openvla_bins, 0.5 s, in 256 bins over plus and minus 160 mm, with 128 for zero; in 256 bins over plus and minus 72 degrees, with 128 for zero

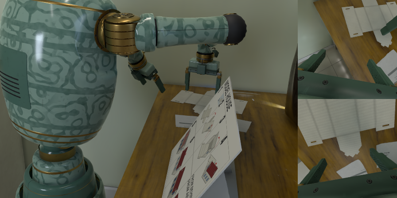R 211 -37 1391, -3 92 38, 92 17 -35, 110. L 15 -56 1412, 41 64 65, 65 30 -70, 106. Base. Camera 566, 3 -93 -37

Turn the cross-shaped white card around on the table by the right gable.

131 157 132 128 129 128 226 131 139 125 128 129 128 87 128 128 128
